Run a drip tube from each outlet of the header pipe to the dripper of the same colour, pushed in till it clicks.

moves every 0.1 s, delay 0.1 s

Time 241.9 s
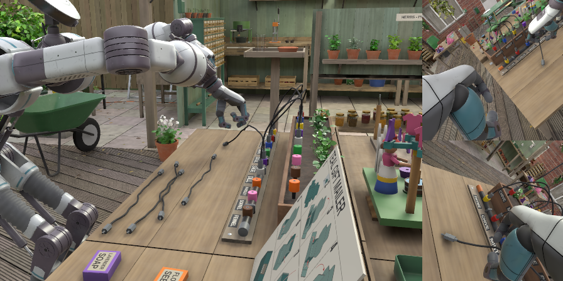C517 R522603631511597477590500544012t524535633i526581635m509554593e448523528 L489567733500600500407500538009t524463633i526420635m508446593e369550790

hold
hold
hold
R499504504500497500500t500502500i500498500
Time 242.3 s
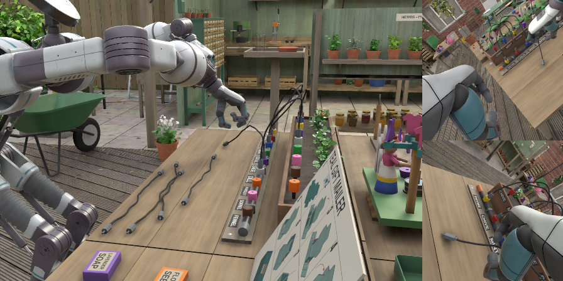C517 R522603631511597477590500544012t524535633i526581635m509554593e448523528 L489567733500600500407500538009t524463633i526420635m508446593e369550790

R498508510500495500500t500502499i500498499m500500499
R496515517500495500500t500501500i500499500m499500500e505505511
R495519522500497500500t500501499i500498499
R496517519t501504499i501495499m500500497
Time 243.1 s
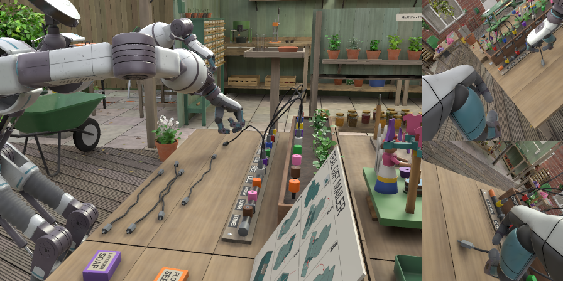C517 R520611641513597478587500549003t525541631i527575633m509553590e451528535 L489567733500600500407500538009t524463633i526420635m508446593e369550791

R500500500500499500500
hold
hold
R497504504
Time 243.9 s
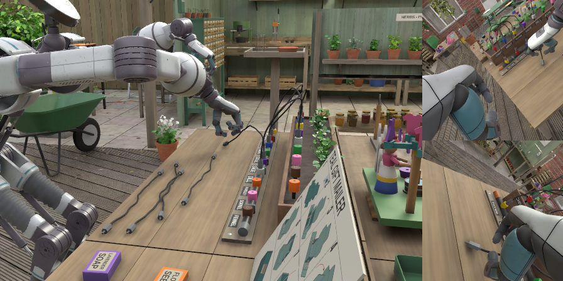C517 R517617645513597478586500552009t524537633i526579635m508554593e452531538 L489567733500600500407500538009t524463633i526420635m508446593e369550791

R495520509e503511508
R498515504e502510504
R499510501e501505502
R500505500e500504499
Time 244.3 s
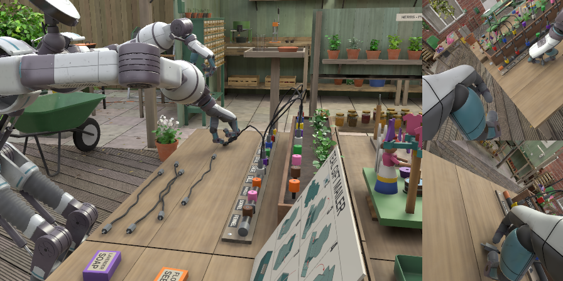C517 R515624649513597478585500553009t524537633i526579635m508554593e453535541 L489567733500600500407500538009t524463633i526420635m508446593e369550791

Re500501500
hold
Rt500503500i500498500
Rt500507500i501495500
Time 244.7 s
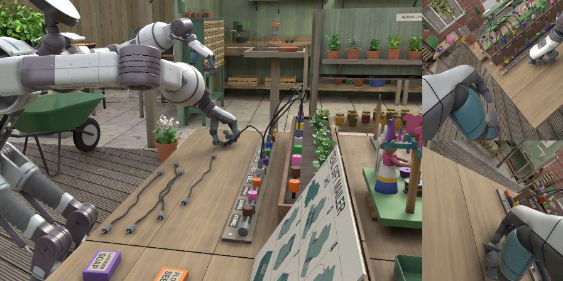C517 R515625649513597478585500553009t524537633i526579635m508554593e453535541 L489567733500600500407500538009t524463633i526420635m508446593e369549791

Ri501495500
Rt500504500i501495500
Rt500498500i500499500
Rt501508495i502490494m500500498
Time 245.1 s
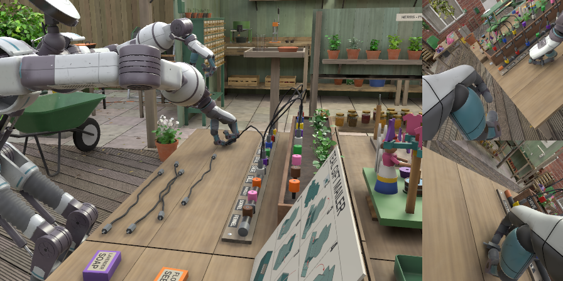C517 R515625649513597478585500553001t524543634i527574636m508554593e453535541 L489567733500600500407500538009t524463633i526420635m508446593e369549791

Rt503519488i504480487m501499496
Rt504527483i505475483
Rt504525485m500500496
R500497500t504526485i506474484m500500496
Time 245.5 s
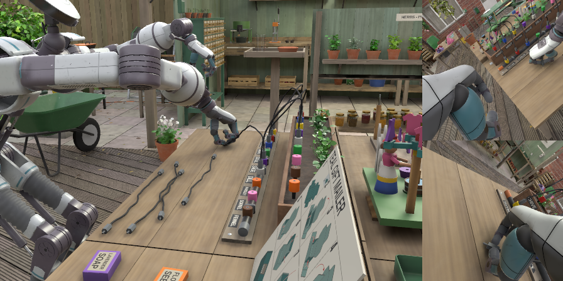C517 R515625649513597478585500553000t525544632i527572634m509553589e453535541 L489567733500600500407500538009t524463633i526420635m508446593e369549791

R500494500i505474483m500500496
R500489500t504526484m500500496
R500486500
R500484500m500500496
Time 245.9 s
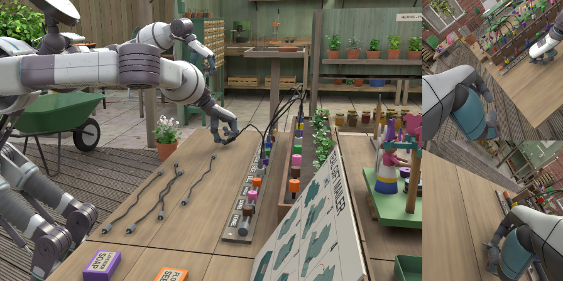C517 R515622649513597478585500553000t525545632i527572636m509554584e453534541 L489567733500600500407500538009t524463633i526420635m508446593e369549791

R500485500e499489500
R500488500
R500492500i505474481m500501498
hold
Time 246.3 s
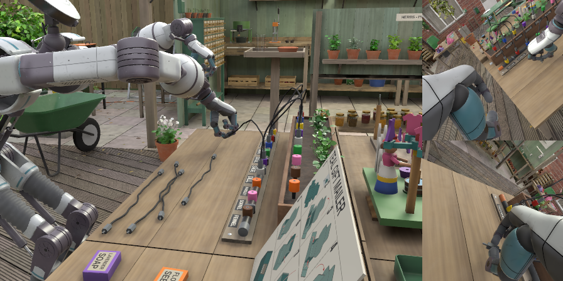C517 R515616649514597478585500553000t525545632i528572636m509554581e452530540 L489567733500600500407500538009t524463633i526420635m508446593e369550791

hold
Rm500501499
hold
R500499499
R501494496
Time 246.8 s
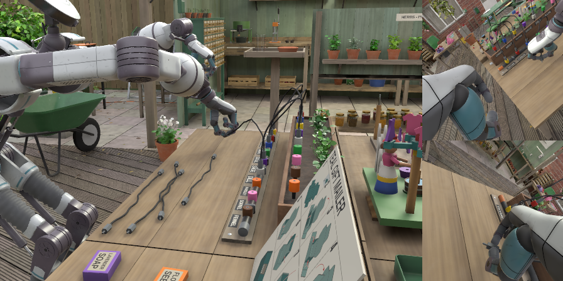C517 R515616649513597478585500553000t525545632i528572636m509555579e452530540 L489567733500600500407500538009t524463633i526420635m508446593e369550790

R502486491499499499500
R504475484496497497500e494479490
R505466478493495495500e492469490
R505463476488492492500
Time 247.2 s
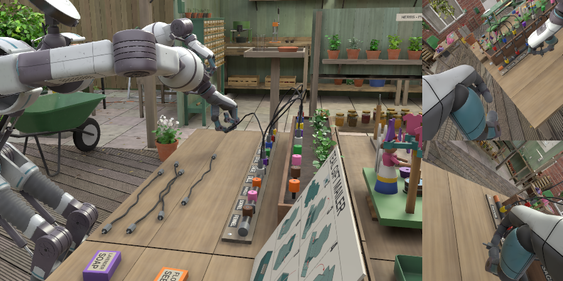C517 R517608644517595475583499555000t525545632i528572636m509555579e451526537 L490567733500600500407500538009t524463633i526420635m508446593e369550791

R505465476485490490500
R505468477484489488500
R507471477483489487500e489470494
R507474476484489486500e488471493
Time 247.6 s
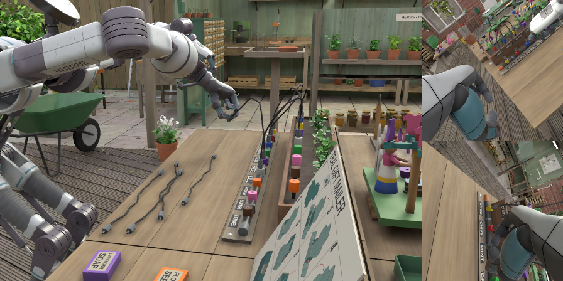C517 R521591631540582458573499569000t525545632i528572636m509555579e446509532 L489567733500600500407500538009t524463633i526420635m508446593e369549791

R508476476484488485500e490487486
R509480475485488484500e491501477
R513485472486488484500e491504476
R518489471487489483500e490502476
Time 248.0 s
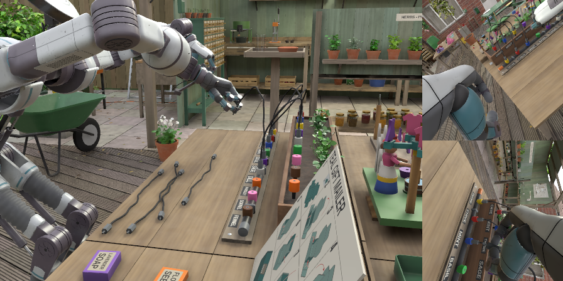C517 R525582622562562453561500579000t525545632i528572636m509555578e442506526 L489567733500600500407500538009t524463633i526420635m508446593e369550791

R522493471487489483500e491505477
R527498472488489483500e493512478
R533499474490489483500e495517480
R540502475492490485500e497521482
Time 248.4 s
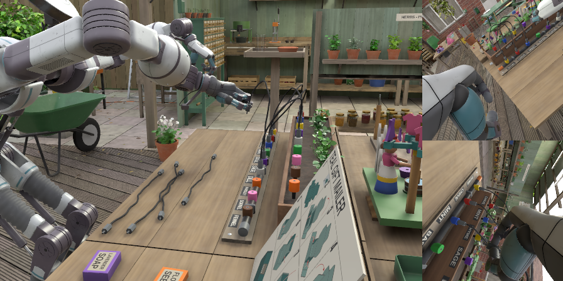C517 R537578610582536456547501588000t525545632i528572636m509555578e439508516 L489567733500600500407500538009t524463633i526420635m508446593e369549791

R546502476494492488500e500522488
R551503478497496493500e504520497
R553504480e507518504
R551506483e509515509
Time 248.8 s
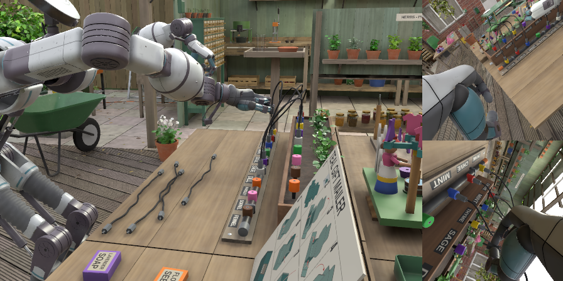C517 R560578600590520461539501592000t525545632i528572636m509555578e440518512 L489567733500600500407500537009t524463633i526420635m508446593e369550790

R547508485e509516511
R538511488e509518510
R527515490t504528482i506472480e508519508
R516514495e504516503
